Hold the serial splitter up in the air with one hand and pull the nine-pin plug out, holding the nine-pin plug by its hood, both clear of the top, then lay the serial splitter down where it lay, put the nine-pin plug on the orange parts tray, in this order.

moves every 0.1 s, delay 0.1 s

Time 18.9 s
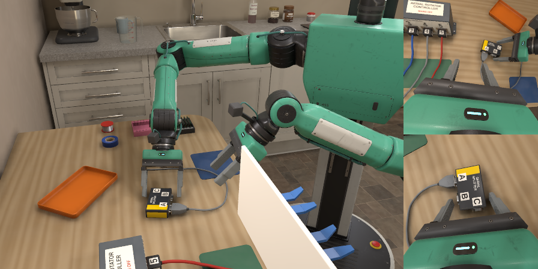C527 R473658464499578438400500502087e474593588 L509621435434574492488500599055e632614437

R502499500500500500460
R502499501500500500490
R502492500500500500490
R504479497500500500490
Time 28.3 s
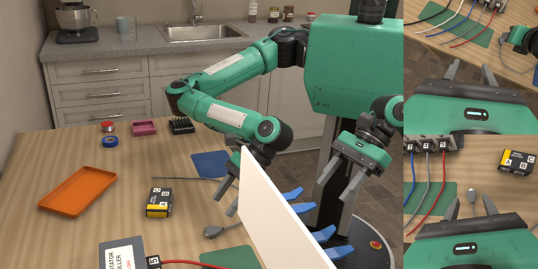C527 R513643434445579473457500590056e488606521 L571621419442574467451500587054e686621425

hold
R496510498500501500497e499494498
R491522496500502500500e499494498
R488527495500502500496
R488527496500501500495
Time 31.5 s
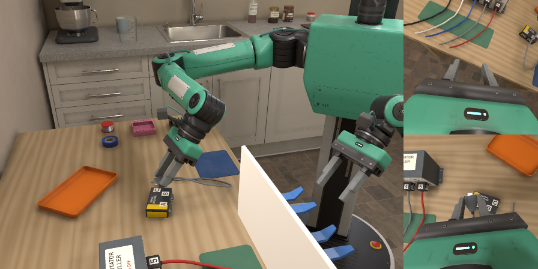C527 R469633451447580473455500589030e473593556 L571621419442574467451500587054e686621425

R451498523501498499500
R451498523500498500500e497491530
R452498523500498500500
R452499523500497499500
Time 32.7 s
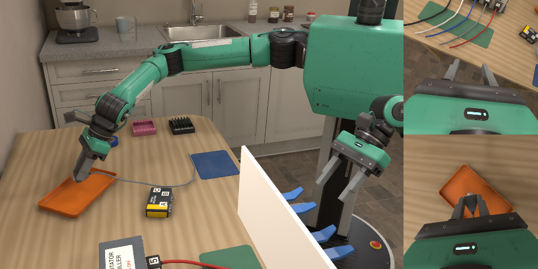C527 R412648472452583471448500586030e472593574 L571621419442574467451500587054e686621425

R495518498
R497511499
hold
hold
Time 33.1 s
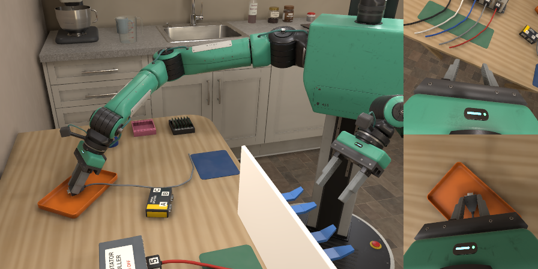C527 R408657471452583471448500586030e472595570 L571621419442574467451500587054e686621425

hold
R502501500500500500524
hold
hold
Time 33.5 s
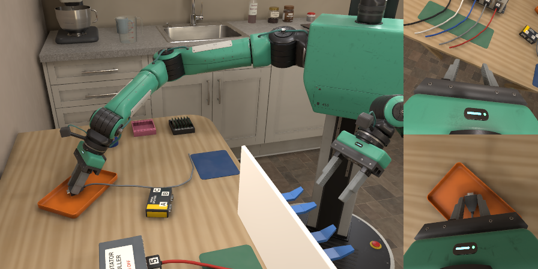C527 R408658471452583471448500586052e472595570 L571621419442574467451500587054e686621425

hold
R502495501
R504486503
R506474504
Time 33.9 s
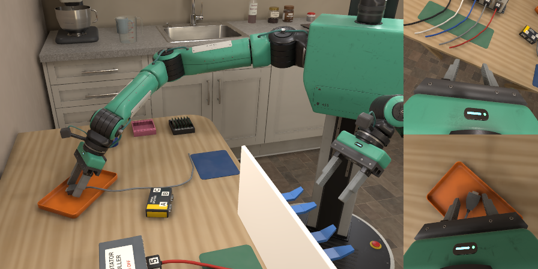C527 R408657472452583471448500586054e472595571 L571621419442574467451500587054e686621425

R510463505
R512457507
R513456507
R513458508
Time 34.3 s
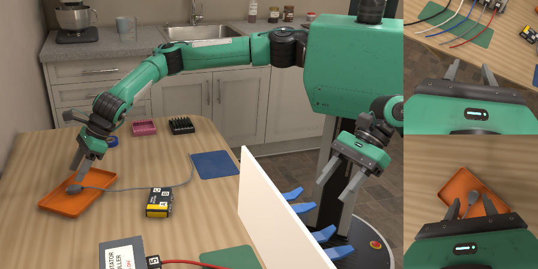C527 R412641474452583471448500586054e472589577 L571621419442574467451500587054e686621425

R511466507
R509475505
R506487502
R502495501
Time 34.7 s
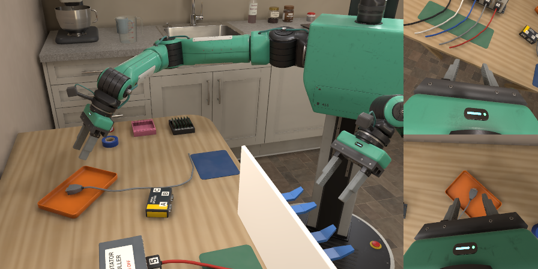C527 R416629476452583471448500586054e472587580 L571621419442574467451500587054e686621425

hold
hold
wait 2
R502498501
R503498500
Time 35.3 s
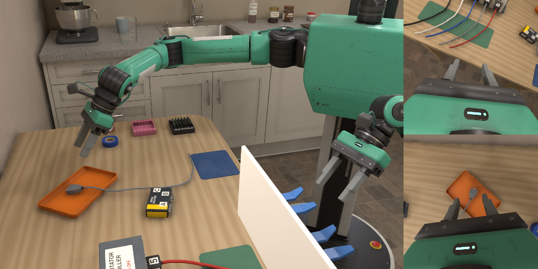C527 R416628476452583471448500586054e472587580 L571621419442574467451500587054e686621425

R502498500
hold
hold
hold
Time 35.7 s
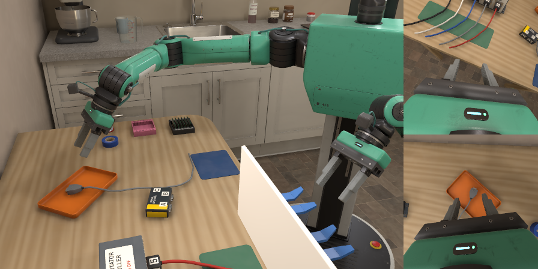C527 R416628476452583471448500586054e472587580 L571621419442574467451500587054e686621425

hold
hold
hold
hold
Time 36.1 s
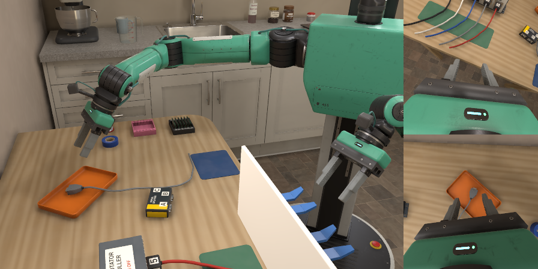C527 R416628476452583471448500586054e472587580 L571621419442574467451500587054e686621425

hold
hold
hold
hold
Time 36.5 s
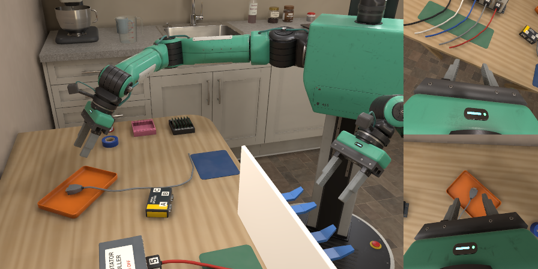C527 R416628476452583471448500586054e472587580 L571621419442574467451500587054e686621425

done
